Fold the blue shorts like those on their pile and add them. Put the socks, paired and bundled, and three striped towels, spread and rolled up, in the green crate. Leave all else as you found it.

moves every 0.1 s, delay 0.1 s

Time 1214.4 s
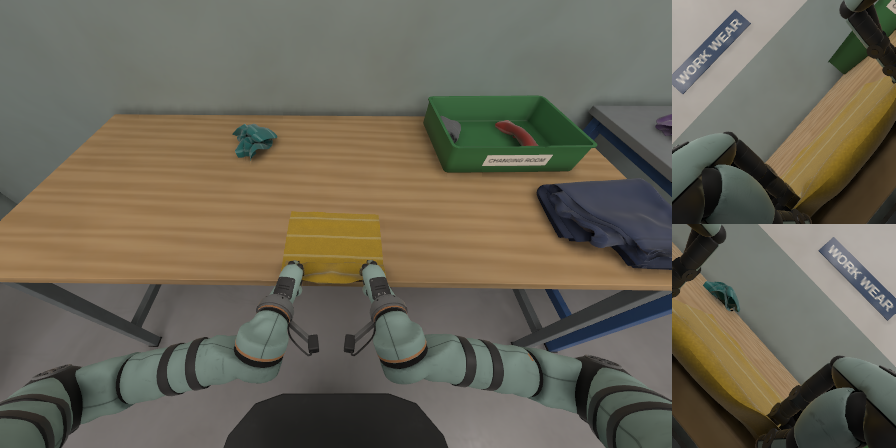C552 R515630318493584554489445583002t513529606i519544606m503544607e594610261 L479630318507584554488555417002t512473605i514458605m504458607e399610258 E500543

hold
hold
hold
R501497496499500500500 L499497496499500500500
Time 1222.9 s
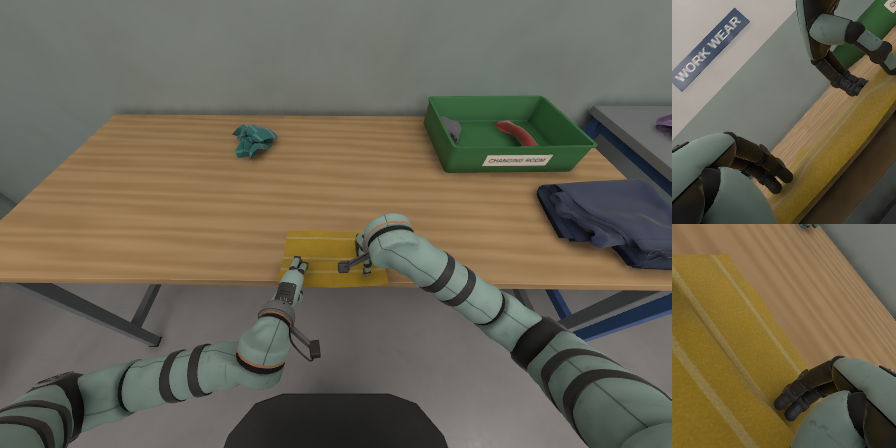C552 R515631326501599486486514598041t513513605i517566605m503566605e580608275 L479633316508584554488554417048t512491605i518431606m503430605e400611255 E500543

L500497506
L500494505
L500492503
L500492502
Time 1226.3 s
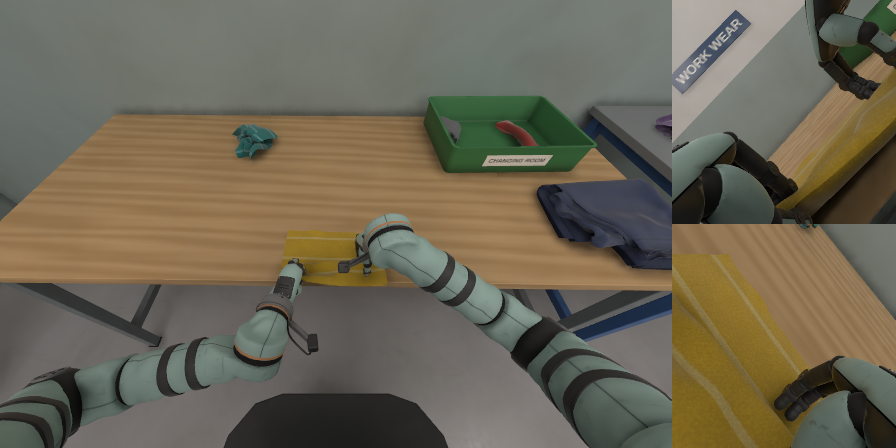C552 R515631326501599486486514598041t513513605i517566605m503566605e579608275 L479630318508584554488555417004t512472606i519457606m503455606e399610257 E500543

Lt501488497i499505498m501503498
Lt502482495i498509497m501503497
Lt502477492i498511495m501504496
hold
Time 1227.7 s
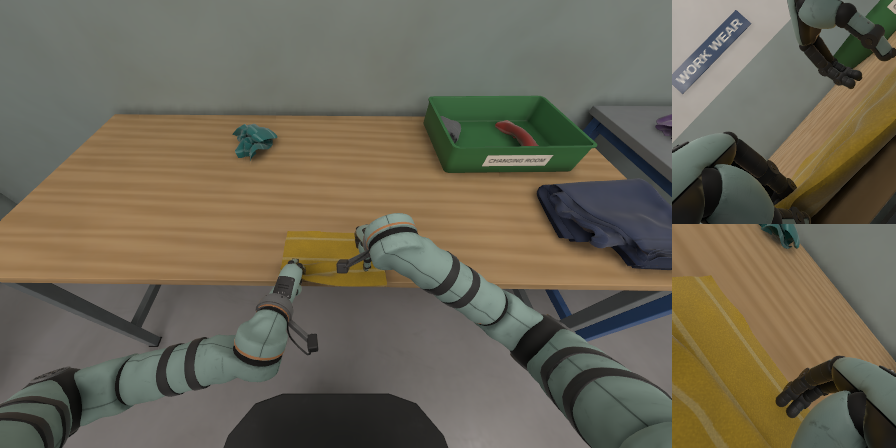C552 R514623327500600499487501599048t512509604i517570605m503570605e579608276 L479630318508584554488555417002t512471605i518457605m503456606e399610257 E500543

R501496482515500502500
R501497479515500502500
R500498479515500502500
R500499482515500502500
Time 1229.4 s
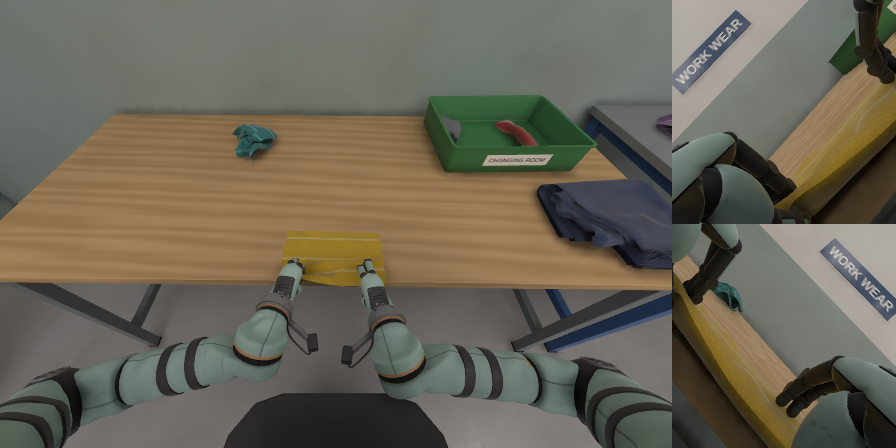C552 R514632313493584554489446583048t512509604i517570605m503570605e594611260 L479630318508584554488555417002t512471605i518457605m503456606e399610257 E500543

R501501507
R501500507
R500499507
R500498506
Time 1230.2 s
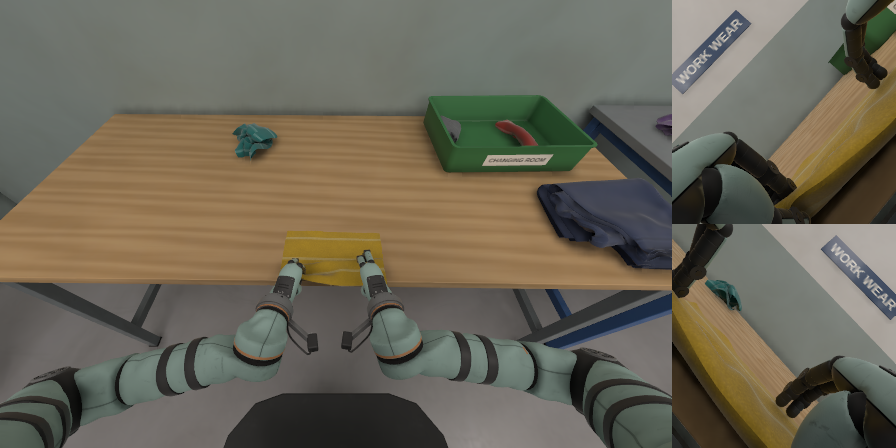C552 R514631319493584554489446583048t512509604i517570605m503570605e594609263 L479630318508584554488555417002t512471605i518457605m503456606e399610257 E500543

R500491502e501495506
R500492503
R500494504
R500495505
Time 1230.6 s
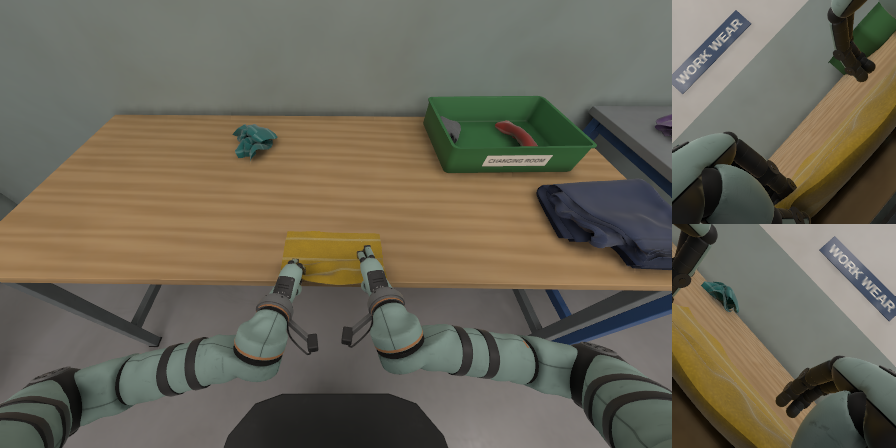C552 R514628321493584554489446583048t512509604i517570605m503570605e594608265 L479630318508584554488555417002t512471605i518457605m503456606e399610257 E500543

R500497503
hold
R500498499
hold
Rt500504500i500497500m500498500
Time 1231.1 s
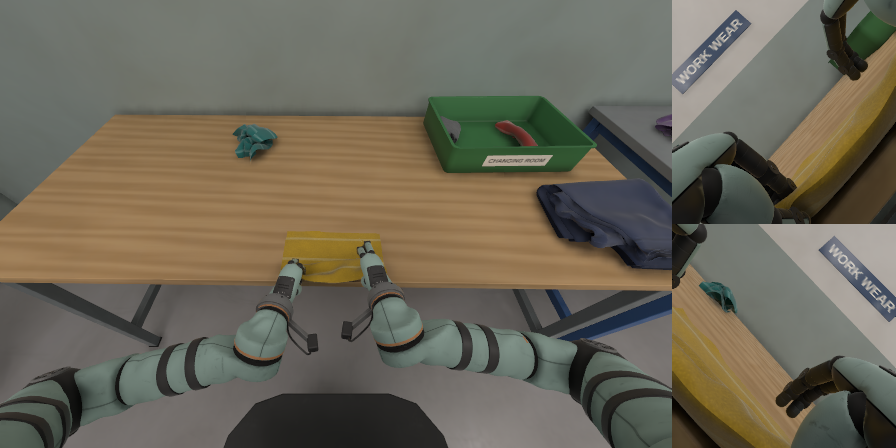C552 R514627322493584554489446583048t512509604i517570605m503570605e594608266 L479630318508584554488555417002t512471605i518457605m503456606e399610257 E500543

R500500498t500506500i500495500m500495500
R501500497
R501500497500499500500t500505500i500495500m500495500
R500500497t500504500i500495500m500496500
R500500497t500504500i500495500m500496500
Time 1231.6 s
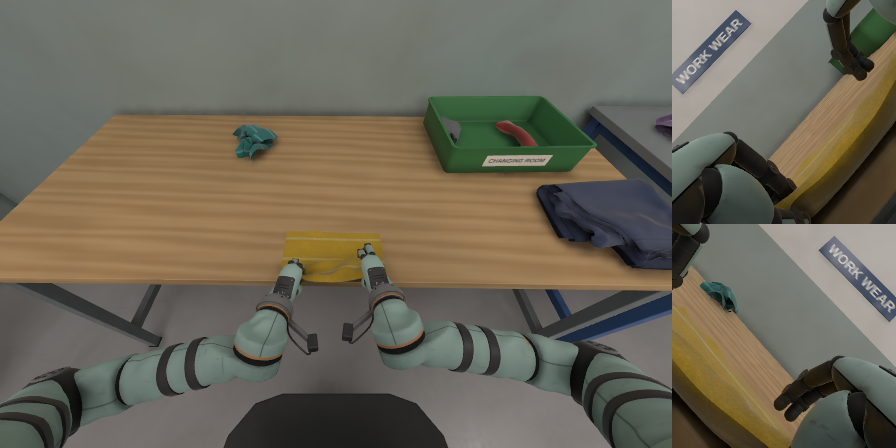C552 R514628322493584554488446583038t513514605i517565605m503565605e594608266 L479630318508584554488555417002t512471605i518457605m503456606e399610257 E500543

R501500497t500504500i500495500m500496500
R501500497t500504500i500495500m500496500
R500501497t500504500i500495500m500496500
R500501496500500501500t500504500i500495500m500496500
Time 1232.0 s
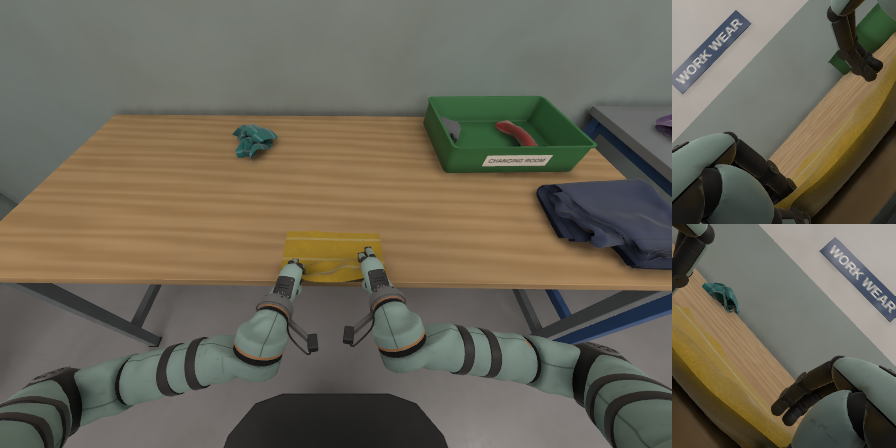C552 R514628321493584554488446583028t513519605i517559605m503560605e594608265 L479630318508584554488555417002t512471605i518457605m503456606e399610257 E500543

R501500496t500505500i500495500m500496500
R501500497t500505500i500495500m500496500
R500500497t500505500i500495500m500496500
R500500497t500505500i500495500m500496500
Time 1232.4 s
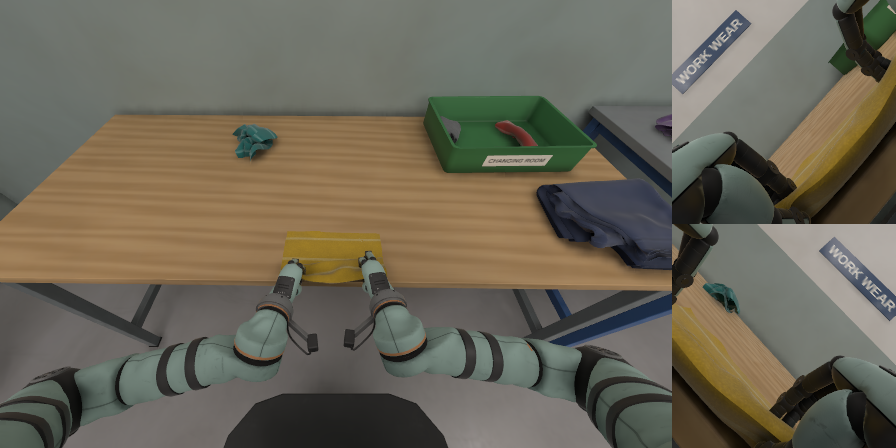C552 R514629319492584554489446583018t513523605i517553605m503555605e595608264 L479630318508584554488555417002t512471605i518457605m503456606e399610257 E500543

R501500497t500505500i500495500m500496500
R501500497t500505500i500494500m500496500
R500500497t500506500i500494500m500495500
Rt500507499i500493499m500495500
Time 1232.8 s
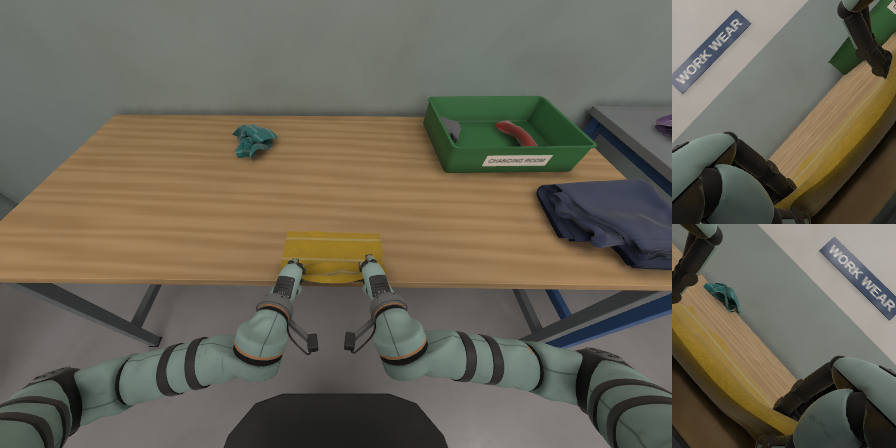C552 R515630318492584554489446583009t513528605i517548606m503551605e595609263 L479630318508584554488555417002t512471605i518457605m503456606e399610257 E500543

Rt500507499i500493498m500495500
R500499499i500493498m500495500
Rt500503499i500497499m500495500
Rm500494500
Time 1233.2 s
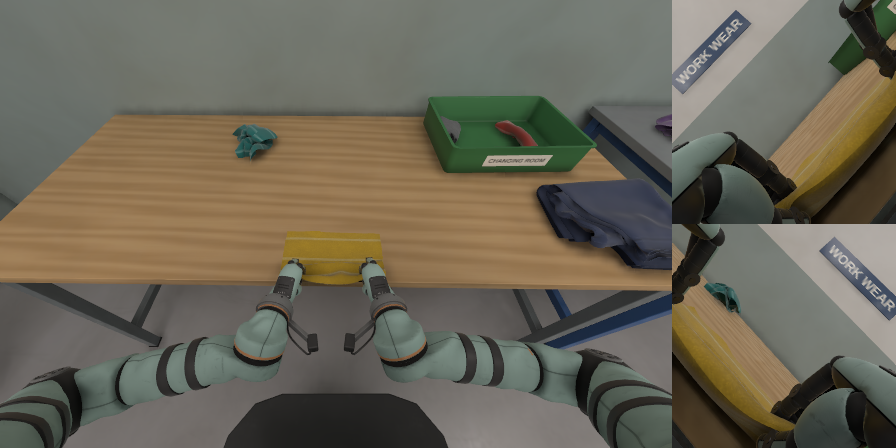C552 R515630318492584554489446583004t513530606i518545606m503546606e595609263 L479630318508584554488555417002t512471605i518457605m503456606e399610257 E500543

Rm500494499
Ri500496499
Rt501512497i499492497m500498498
Rt501517495i499489496m501497498
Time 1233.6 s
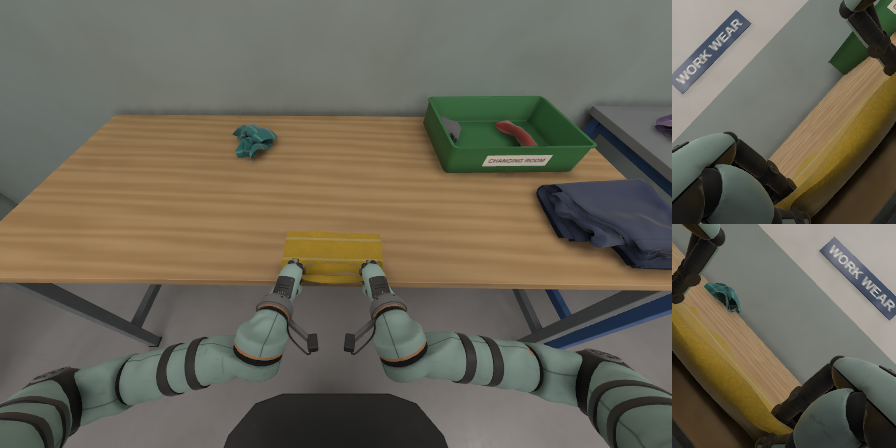C552 R515630318492584554489446583003t513527606i518543606m503542606e595609263 L479630318508584554488555417002t512471605i518457605m503456606e399610257 E500543

Rt502521493i498487495m501495497
hold
hold
Rt501521493
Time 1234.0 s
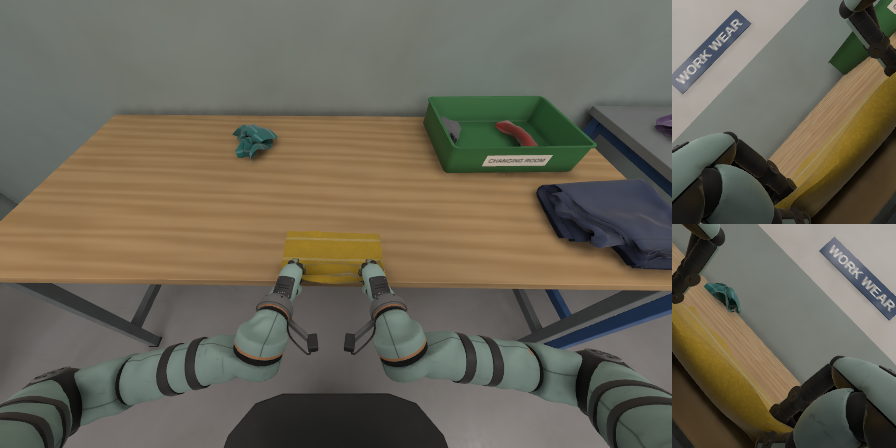C552 R515630318492584554489446583001t513528606i521541605m504543606e595609263 L479630318508584554488555417002t512471605i518457605m503456606e399610257 E500543

hold
R500498498 L500498498
R501497495498500499500 L500496495499500500500
R501495491497500499500 L499495491497500501500
R500493488496500499500e499502498 L499494486495499501500
R500494486494500499500e498503498 L500493483493499501500
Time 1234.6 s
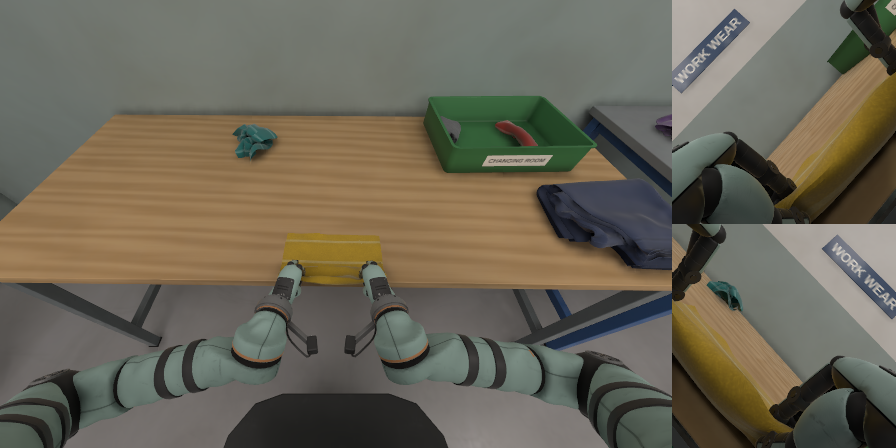C552 R515629316493585552488448584001t513528606i521541605m504543606e595609262 L478629316508585552487553416002t512471605i518457605m503456606e399610256 E500543

R500494484492500499500 L500494483492500501500e504505496
R500494486490500498500 L500495485490500501500e506505497
R500494490487500498500 L500494489487500502500e511507498
R500494493485500498500 L500493493485500502500e516508500
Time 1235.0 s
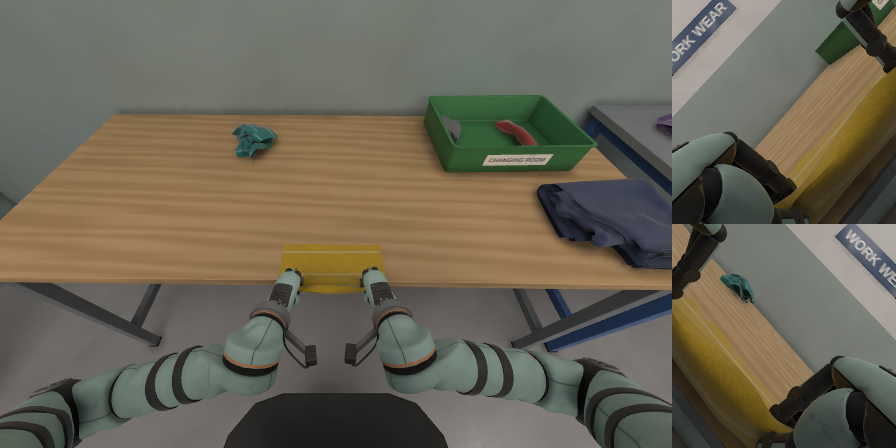C552 R515627310494590543487457589001t513528606i521540605m504543606e593611260 L478627310506590543487544411002t512471605i518457605m503456606e401613253 E500543

R500493497484500497500 L500493497484500502500e520509502
R500493501483500497500 L500493501483500503500e524509506
R500493506483501498500 L501493507483500503500e527508510
R500494511484501498500 L501494512484500502500
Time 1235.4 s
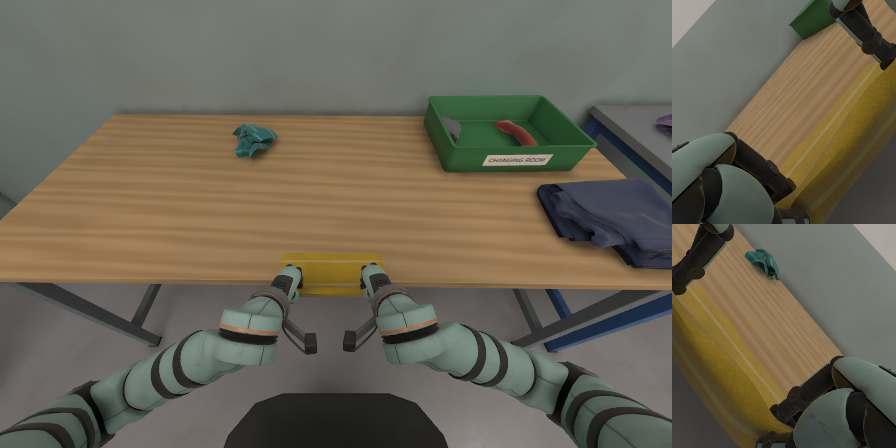C552 R515625308497598521486479597001t513528606i521540605m504543606e586615260 L478625307503598521486521403002t512471605i518457605m503456606e409617254 E500543

R500495513484500498500 L500495513484500502500
R499496513484500498500 L500496514484499502500
R499497512484500499500 L500497514484499501500
R500498511484500500500e481495516 L500498512483500500500e524496518
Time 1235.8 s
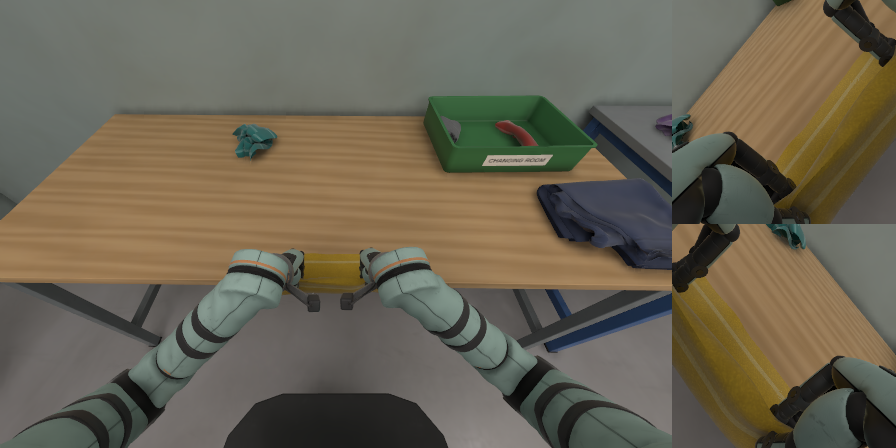C552 R515624312500600495487505599001t513528606i521540605m504542606e574617263 L478624312500600496486496401002t512471605i518457605m503456606e423619259 E500543

R500499510484500500500e492489523 L501499511483500500500e512490524
R500499510484500500500e501483528 L501499510484500501500e500484529
R500500508483500500500e508478529 L500500508484500501500e490480530
R500501505483500500500e512476528 L500501506484500500500e485477529
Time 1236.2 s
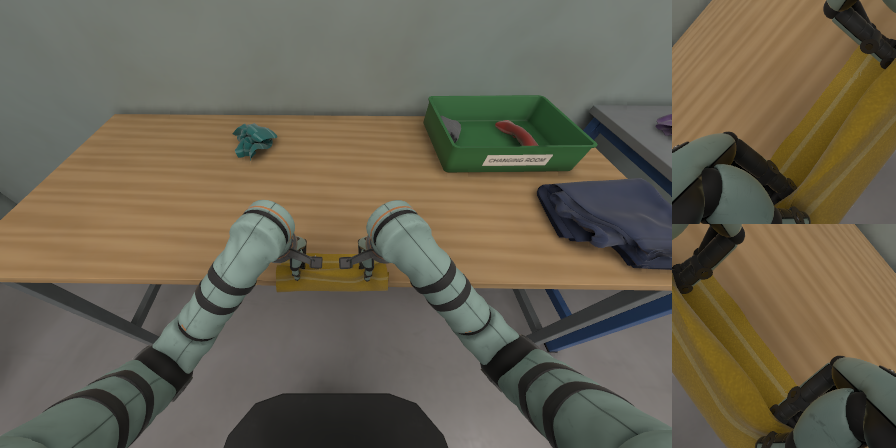C552 R515624317500595468487532594001t513527606i520540605m504542606e569613272 L478624317499594467487468406002t512471605i518457605m503456605e428615269 E500543

R500502504484501500500e511477525 L500502504484500499500e485476527
R501504504484501500500e508478522 L499503504483499499500e488477524
R501504504483500501500e505480519 L499504504483499500500e492479521
R500505505483500501500e502481517 L499505505484500500500e496480519
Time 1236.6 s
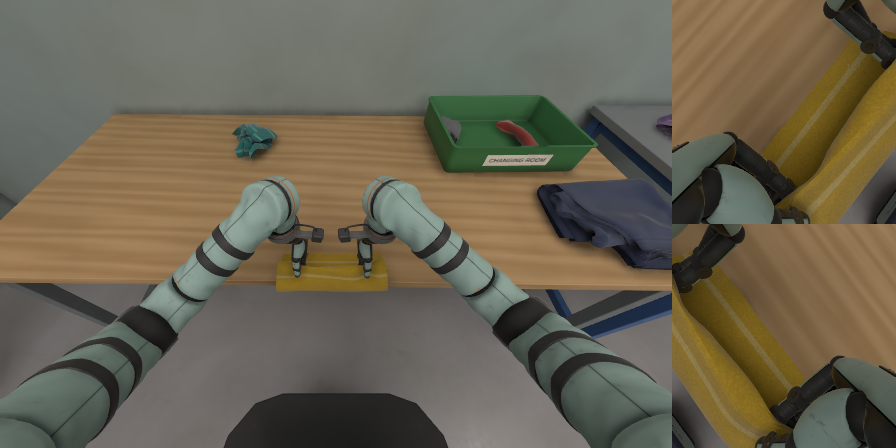C552 R515625318501583444488555582001t513527606i520540605m504542605e574603283 L478625319500583444487445418002t512471605i518457605m503456605e422605281 E500543

R500506506484500501500e499482516 L500506506484500499500e500481517
R501505506486500501500e496485513 L500506506485500498500e503484515
R501504504489500501500 L499504505489500499500e504488511
R500503502493500500500 L499502503493500500500e504492507
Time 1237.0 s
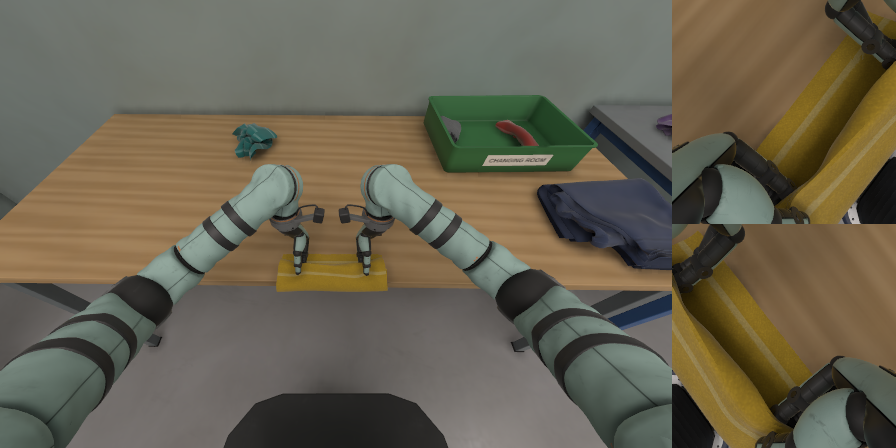C552 R515627321500567426487574566001t513527606i520540605m504542605e574595290 L478628321500567426486426434001t512471605i518457605m503456605e422596288 E500543

R500501500497500500500
hold
hold
L500499499
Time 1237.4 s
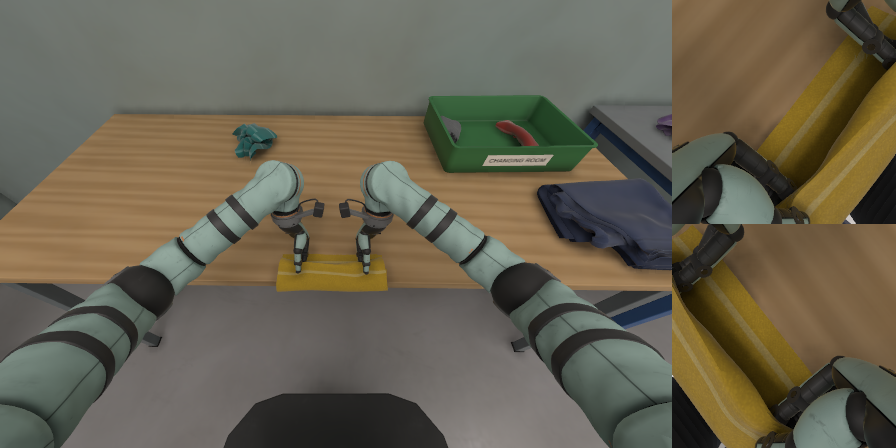C552 R515629321500561421487578561001t513527606i520540605m504542605e572594291 L478628322500562421486422439001t512471605i518457605m503456605e422594290 E500543

hold
hold
R501496497508500500500 L499496497508500500500
R501494495516500500500t501516495i497494498m500500499 L498495496515500500500t502486495i500506498m500501499
R500495496518500499500t500501498i498509501m500512500 L499496497517500500500t501501499i500491501m500490501
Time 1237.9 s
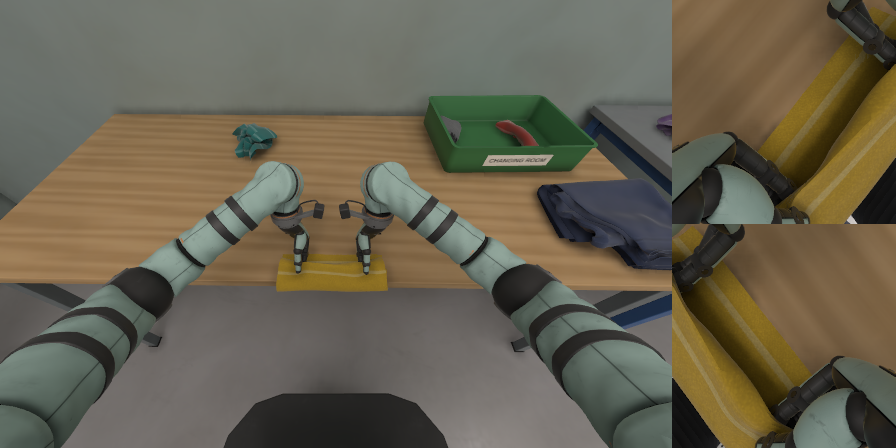C552 R515628321500565424487575565001t513527606i520540605m504542605e573595290 L478628322500566425487425435001t512471605i518457605m503456605e421595289 E500543

R500498498517500499500t500488499i498522501m500522501 L500498499517500500500t501514499i500483500m500484500
R500499500516499500500t500484499i499524501m500519500e500514487 L500499500516501501500t500518500i499480500m500480500e501515486
R500499501515499500500i499520499m500514500 L501500500515501501500t500516500i500482499
R499499501514500500500i499510498 L501499501514500500500t500508500i500490499
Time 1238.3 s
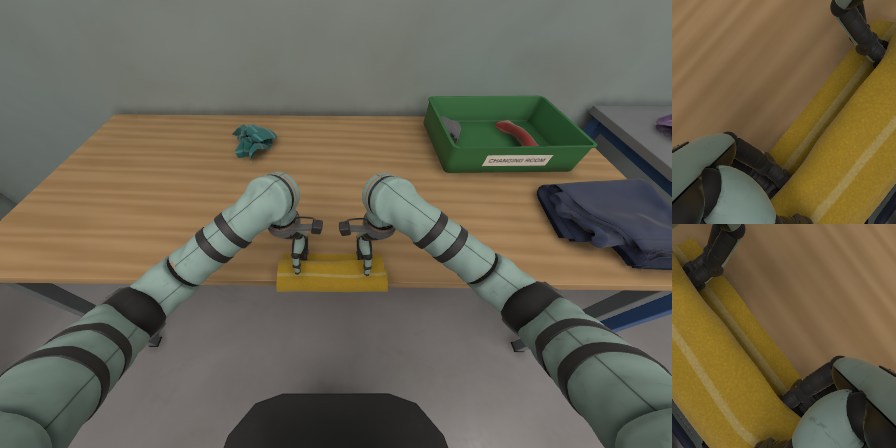C552 R515628322501583444487555582025t513520605i519556607m504559606e576600285 L478628323499583444487445418024t513480605i518444606m503442605e419601284 E500543

R499499500513500499500t500498500 L501499501513500500500
R499499500513500499500 L501499500513500500500i500499500
R500499501512500500500 L501499500512500501500
R500499501511499500500 L501499500511501501500
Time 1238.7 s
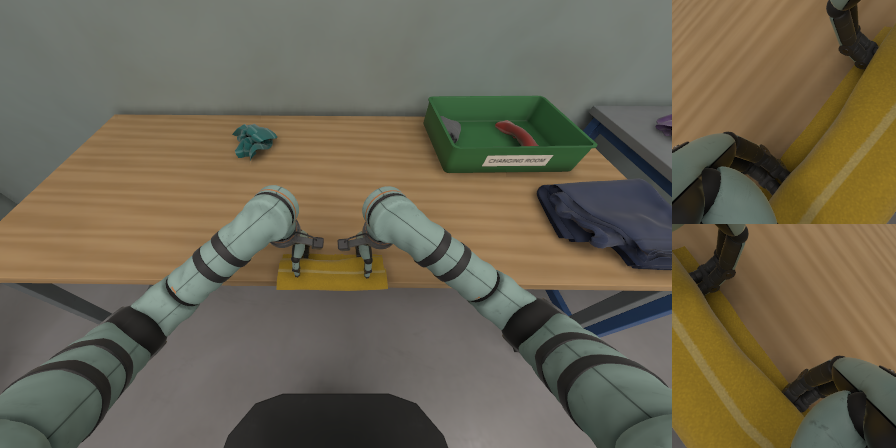C552 R515629323501593463487537592040t513513605i518566605m504565606e577604281 L478629324499593462487463408041t513487605i518434605m503434605e419606278 E500543

R500499501510499500500 L500499501510501500500
R499500501509500500500 L500499501509500500500
R499500501508500499500 L501500501508500500500
R500501500508500499500 L501501501507500500500
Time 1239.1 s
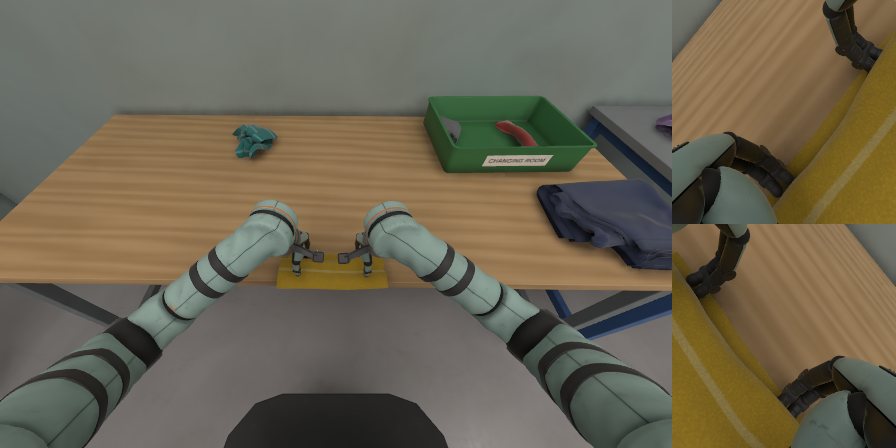C552 R514629325501597477486523596040t513513605i518566605m504566606e578607278 L478629325498597477486477404041t513488605i518434605m503434605e417608275 E500543

R500501500507500500500 L500501501506500500500
R500500500e500504496 L500501500504500500500
hold
hold
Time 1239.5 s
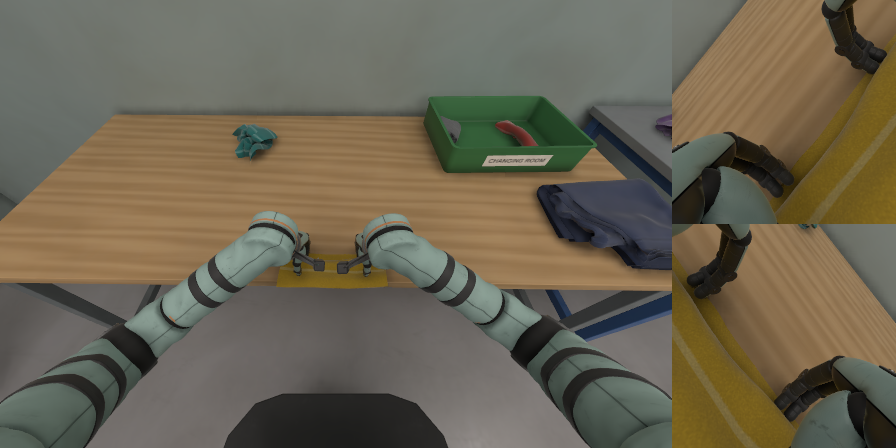C552 R514630325502599486486514598040t513513605i518566605m504566606e579608276 L479630326498599486486486402041t513488605i518434605m503434605e416609273 E500543

hold
R499495500501500500500t500496500i500504501m500504500 L501494499501500500500t500503500i500497500m500496500
R499491500503500500500 L501490499503500500500
R499486500504500501500i500503500 L501486498504500500500t500503500i500497500
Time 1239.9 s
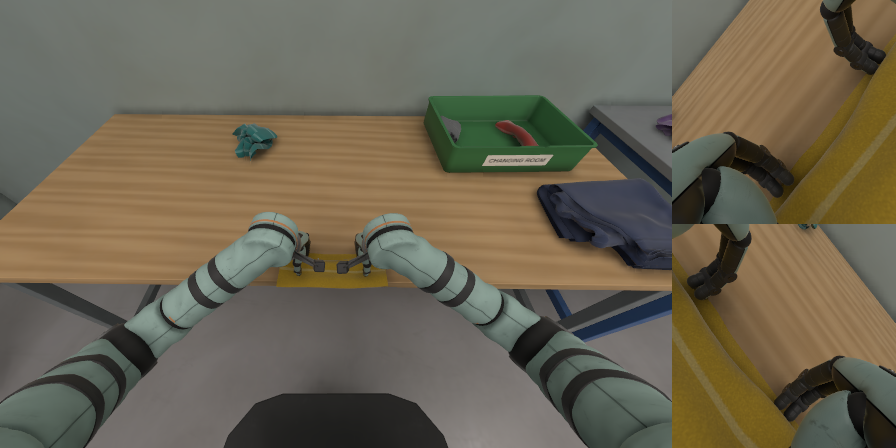C552 R514629325502599487486513598041t513513605i518566605m504566606e579608276 L479630326498599487486486402042t513488605i518433605m503433605e416609273 E500543

R499483500506500501500 L501483498506500499500
R500485498509500501500 L502484497509500499500
R500488495511500502500 L501487494511500499500
R500492489513500502500 L500492489513500498500
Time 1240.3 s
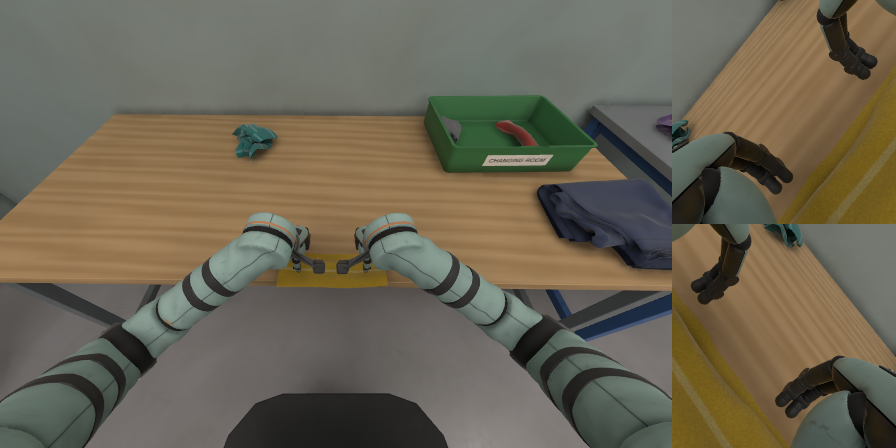C552 R514624326501600497486504599047t513509605i518569605m504569606e580608275 L479623326499600496486496401047t512491605i518431605m503430605e416609273 E500543

R500495484514500502500 L499495484514500498500
R500496481514500502500 L500496481514500498500
R500497480513500502500 L500498481513500498500
R500499481513500501500e513502488 L500499481513500498500
